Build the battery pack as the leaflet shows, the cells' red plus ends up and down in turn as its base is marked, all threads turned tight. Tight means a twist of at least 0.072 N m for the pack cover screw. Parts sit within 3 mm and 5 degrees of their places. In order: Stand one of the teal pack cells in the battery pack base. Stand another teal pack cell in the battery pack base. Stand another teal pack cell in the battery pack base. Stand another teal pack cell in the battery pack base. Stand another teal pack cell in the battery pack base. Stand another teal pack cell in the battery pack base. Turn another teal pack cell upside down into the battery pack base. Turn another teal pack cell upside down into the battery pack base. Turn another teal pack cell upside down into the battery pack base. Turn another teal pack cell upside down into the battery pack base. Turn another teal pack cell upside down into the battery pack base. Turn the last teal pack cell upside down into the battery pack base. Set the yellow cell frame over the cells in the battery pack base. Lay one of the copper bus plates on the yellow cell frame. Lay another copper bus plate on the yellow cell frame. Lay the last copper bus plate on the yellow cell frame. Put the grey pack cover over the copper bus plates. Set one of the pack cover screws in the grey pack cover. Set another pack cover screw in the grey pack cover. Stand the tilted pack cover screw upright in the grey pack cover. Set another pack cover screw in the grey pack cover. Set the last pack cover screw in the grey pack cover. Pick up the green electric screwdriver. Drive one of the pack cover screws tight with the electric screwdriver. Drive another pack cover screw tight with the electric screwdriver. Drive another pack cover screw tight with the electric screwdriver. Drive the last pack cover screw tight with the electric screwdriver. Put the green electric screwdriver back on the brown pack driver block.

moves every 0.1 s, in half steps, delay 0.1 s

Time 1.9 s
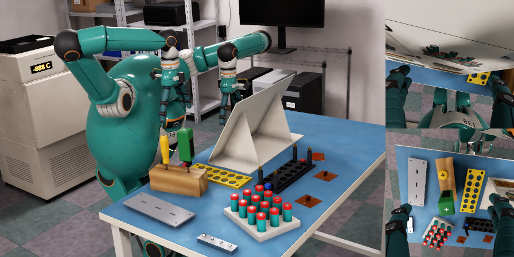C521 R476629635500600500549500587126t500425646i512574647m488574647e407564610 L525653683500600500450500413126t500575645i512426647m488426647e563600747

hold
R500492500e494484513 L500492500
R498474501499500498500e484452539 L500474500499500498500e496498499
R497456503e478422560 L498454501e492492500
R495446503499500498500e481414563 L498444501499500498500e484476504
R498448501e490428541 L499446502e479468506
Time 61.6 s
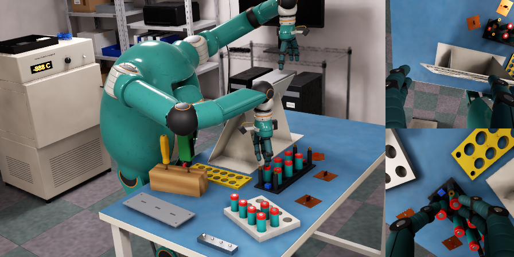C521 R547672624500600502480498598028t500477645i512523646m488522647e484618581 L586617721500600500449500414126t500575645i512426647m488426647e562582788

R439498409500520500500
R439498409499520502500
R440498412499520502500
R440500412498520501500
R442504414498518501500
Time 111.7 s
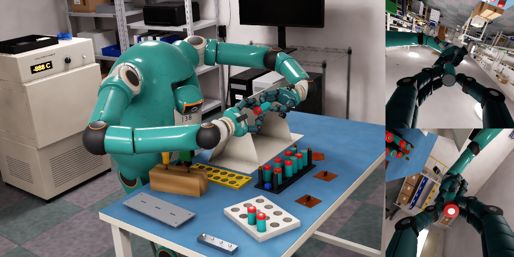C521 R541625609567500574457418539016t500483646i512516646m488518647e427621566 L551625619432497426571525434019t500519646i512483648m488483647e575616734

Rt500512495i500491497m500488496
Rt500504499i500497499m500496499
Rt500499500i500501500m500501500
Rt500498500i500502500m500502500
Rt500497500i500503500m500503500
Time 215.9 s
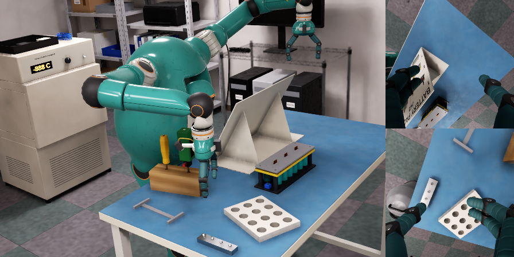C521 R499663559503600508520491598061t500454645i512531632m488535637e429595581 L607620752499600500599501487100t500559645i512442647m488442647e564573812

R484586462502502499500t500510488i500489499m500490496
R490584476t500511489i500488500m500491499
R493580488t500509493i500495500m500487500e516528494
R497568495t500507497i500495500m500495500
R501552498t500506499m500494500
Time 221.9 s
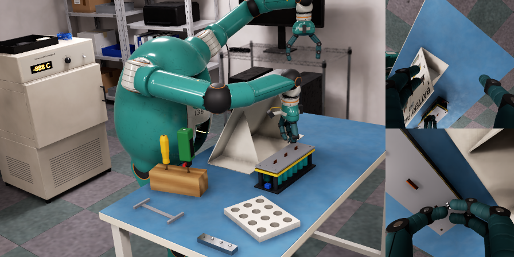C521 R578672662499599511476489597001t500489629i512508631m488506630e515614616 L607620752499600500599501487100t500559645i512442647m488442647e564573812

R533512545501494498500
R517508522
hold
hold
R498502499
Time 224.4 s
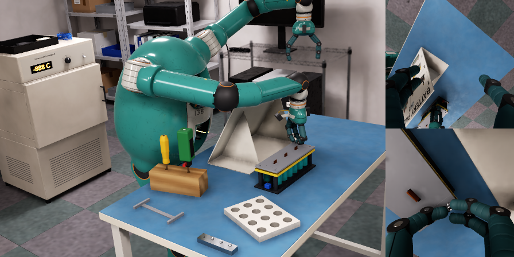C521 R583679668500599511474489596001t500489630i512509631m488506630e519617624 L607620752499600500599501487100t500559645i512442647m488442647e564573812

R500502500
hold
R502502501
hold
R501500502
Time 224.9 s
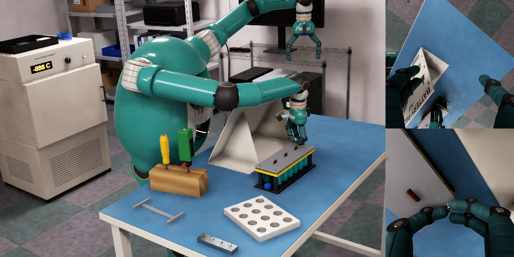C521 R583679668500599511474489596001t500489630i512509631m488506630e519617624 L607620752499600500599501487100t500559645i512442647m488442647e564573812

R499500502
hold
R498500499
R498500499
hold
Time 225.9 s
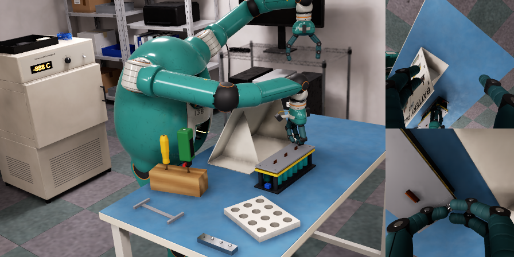C521 R583679668500599511474489596001t500489629i512509631m488506630e519617624 L607620752499600500599501487100t500559645i512442647m488442647e564573812

R500498500
R500494500
hold
hold
hold
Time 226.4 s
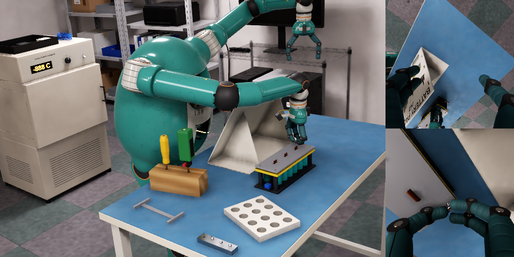C521 R583679668499599511474489596001t500489630i512508631m488506630e519617625 L607620752499600500599501487100t500559645i512442647m488442647e564573812

hold
R500502500
hold
R498502499
R501502498
hold
R502500501
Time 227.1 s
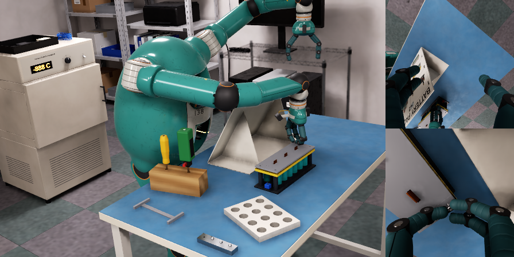C521 R583679668499599511474489596001t500489630i512508631m488506630e519617624 L607620752499600500599501487100t500559645i512442647m488442647e564573812

hold
R501500502
hold
R501500502
R499500502
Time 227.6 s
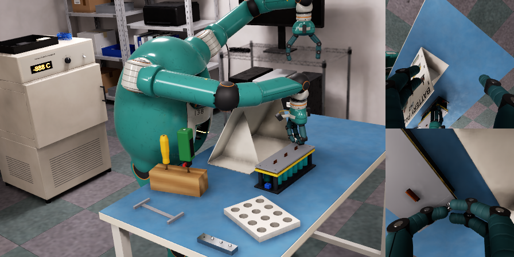C521 R583679668499599511474489596001t500489630i512508631m488506630e519617625 L607620752499600500599501487100t500559645i512442647m488442647e564573812

hold
R498500499
R498500499
R498500499
R499500498
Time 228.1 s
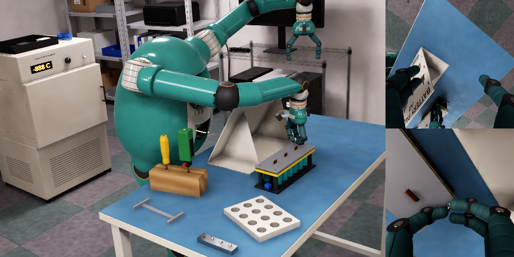C521 R583679668499599511474489596001t500489630i512508631m488506630e519617625 L607620752499600500599501487100t500559645i512442647m488442647e564573812

hold
hold
R502500501
R502502501
R500506500
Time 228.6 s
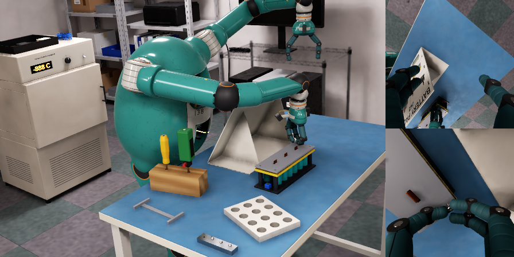C521 R583679668499599511474489596001t500489630i512508631m488506630e519617625 L607620752499600500599501487100t500559645i512442647m488442647e564573812

R500506500
hold
R500502500
R500498500
R500496500i500498499
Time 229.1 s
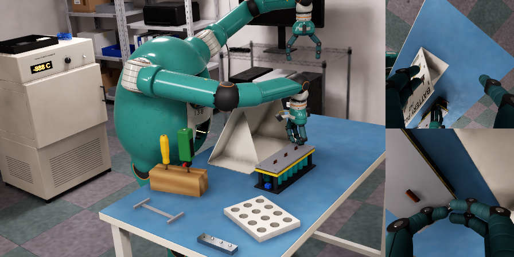C521 R583679668499599511474489596001t500489629i512509631m488506630e519617625 L607620752499600500599501487100t500559645i512442647m488442647e564573812

R500494500
hold
hold
hold
R500492500
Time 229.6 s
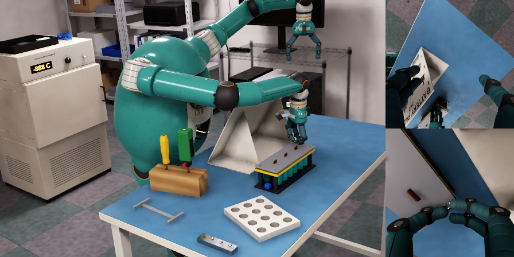C521 R583678668499599511474489596001t500489630i512508631m488506630e519616625 L607620752499600500599501487100t500559645i512442647m488442647e564573812

R500482500
R500476500
R500480500
R500488500
hold
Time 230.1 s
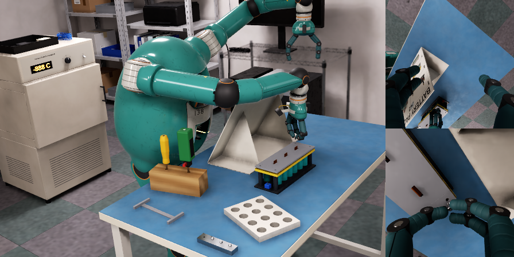C521 R583674668499599511474489596001t500489630i512508631m488506630e519614624 L607620753499600500599501487100t500559645i512442647m488442647e564573812

hold
hold
R500508500
R501516498
R501520498
R500516500
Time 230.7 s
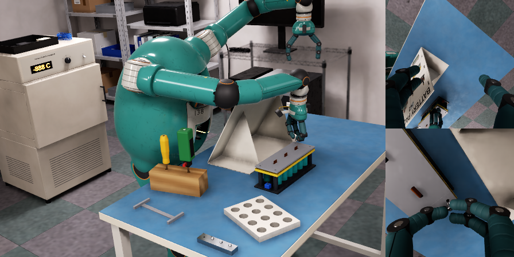C521 R583676668499599511474489596001t500489630i512508631m488506630e519615624 L607620752499600500599501487100t500559645i512442647m488442647e564573812

R500514500
R500510500
R500510500
R500508500
hold
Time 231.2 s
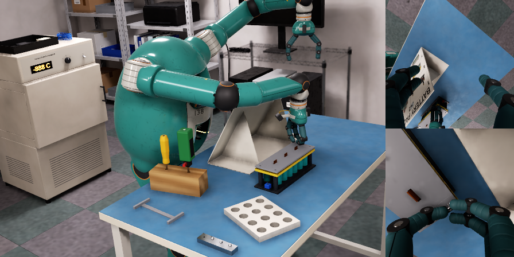C521 R583679668499599511474489596001t500489629i512508631m488506630e519617625 L607620752499600500599501487100t500559645i512442647m488442647e564573812

hold
R500498500
R500494500
hold
hold
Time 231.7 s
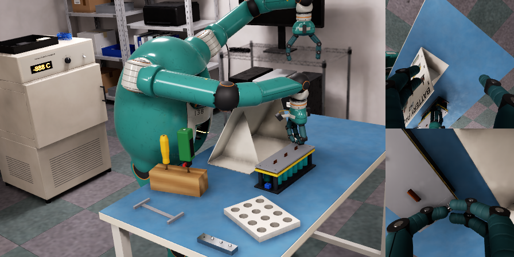C521 R583679668499599511474489596001t500489630i512508630m488506630e519616625 L607620752499600500599501487100t500559645i512442647m488442647e564573812

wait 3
R500502500
hold
R500502500
hold
R502500501
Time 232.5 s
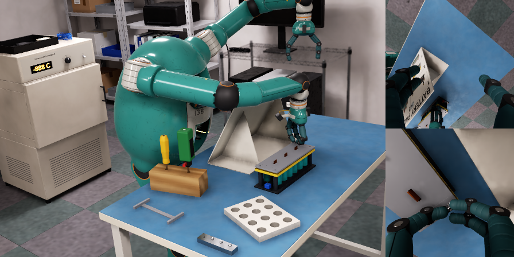C521 R583679668499599511474489596001t500489630i512508630m488506630e519617625 L607620752499600500599501487100t500559645i512442647m488442647e564573812

hold
R499500502
Rm500499500
R498500499
hold
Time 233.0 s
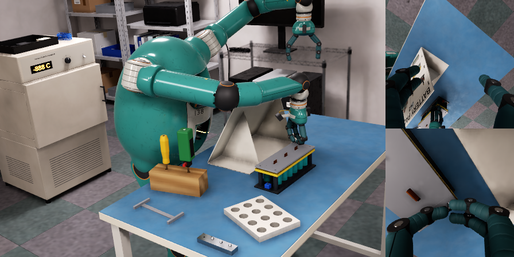C521 R583679668499599511474489596000t500489629i512507630m488506630e519617625 L607620752499600500599501487100t500559645i512442647m488442647e564573812

hold
hold
R500502500
R500506500
hold
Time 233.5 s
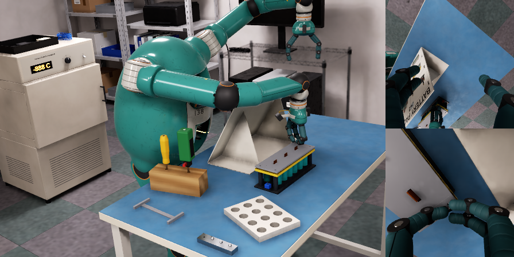C521 R583679668499599511474489596000t500489629i512507630m488505630e519617625 L607620752499600500599501487100t500559645i512442647m488442647e564573812

hold
R502498501
R502494501
R500494500
Rt500501500
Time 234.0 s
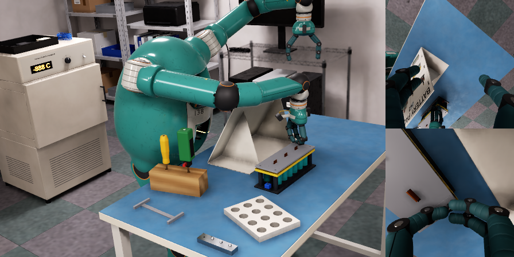C521 R583679668499599511474489596000t500490629i512507630m488505630e519617625 L607620752498600500599501487100t500559645i512442647m488442647e564573812

hold
hold
hold
hold
Rt500499500i500501501
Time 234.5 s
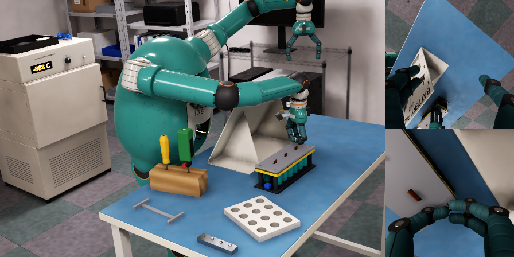C521 R583678668499599511474489596000t500490629i512507630m488505630e519616625 L607620752499600500599501487100t500559645i512442647m488442647e564573812

Rt500497500i500504501m500504501
Rt500495500i500507501m500508501
Rt500495500i500507500m500509500
Rt500496500m500506500
hold
hold
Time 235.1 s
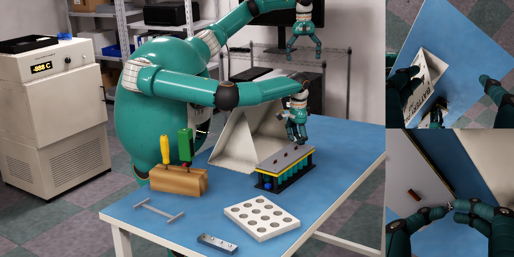C521 R583678668499599511474489596012t500485629i512514630m488513630e519616625 L607620752499600500599501487100t500559645i512442647m488442647e564573812

Rm500501500
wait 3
R502500501495500503500
R501500502490500505500
R501500504483500508500
R501500502478500512500
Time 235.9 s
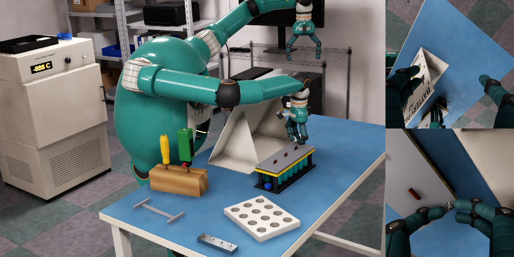C521 R583678668496600506474494596014t500484629i512515630m488515630e520615627 L607620752499600500599501487100t500559645i512442647m488442647e564573812

R503500503477500514500
R503500505477500514500
R501500504480502511500
R499500502486500506500
hold
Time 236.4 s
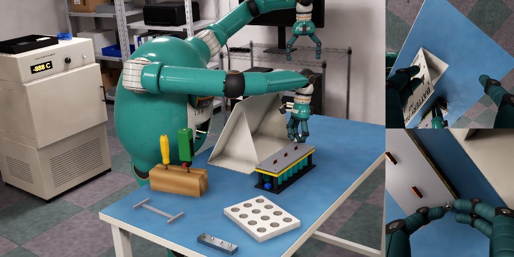C521 R584679668484598485474510596014t500484629i512515630m488515630e526612644 L607620753499600500599501487100t500559645i512442647m488442647e564573812

R500500500498500501500
hold
hold
R502502501
R502506501t500504500i500496500m500496500
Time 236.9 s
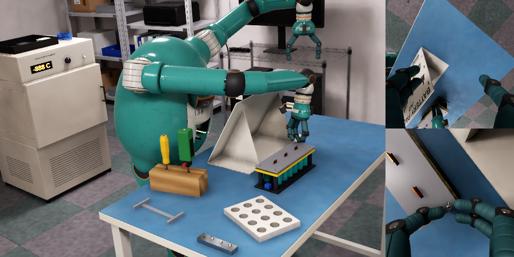C521 R584679668484597484474511596014t500484629i512515630m488515630e526612645 L607620752499600500599501487100t500559645i512442647m488442647e564573812

Rt500505500i500495500m500495500
Rt500505500i500495500m500495500
Rt500504500i500495500m500495500
Rt500503500i500495500m500495500
Rt500501500i500499500m500495500
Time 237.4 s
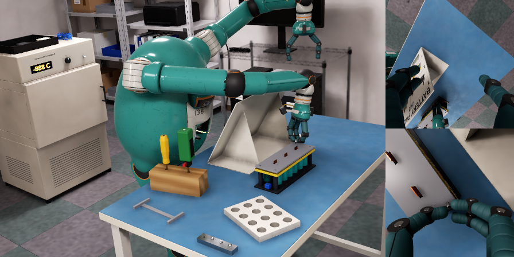C521 R584679668484597484474511596001t500490630i512509631m488508631e526613646 L607620752499600500599501487100t500559645i512442647m488442647e564573812

Rt500499499m500500499
hold
Rt500501500i500498499m500501500
hold
hold
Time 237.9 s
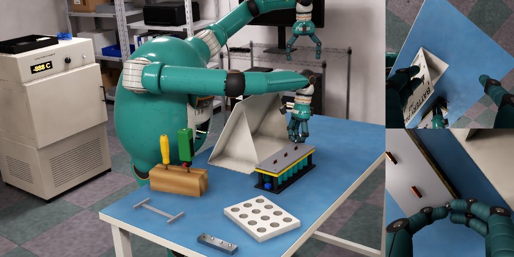C521 R584679668484597484474511596001t500489629i512509631m488507630e526613646 L607620752499600500599501487100t500559645i512442647m488442647e564573812

hold
R501500498507500496500
R501498498513500491500t500501499
R499498498515500490500
R499498498515500490500
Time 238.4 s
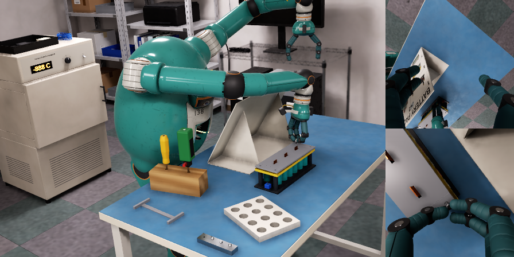C521 R584679668488599490474506596001t500490629i512508631m488507630e525613641 L607620753499600500599501487100t500559645i512442647m488442647e564573812

R501498498515500490500
R501498498515500490500
R500500500517500490500
R501498498517500490500
R499500498515500492500
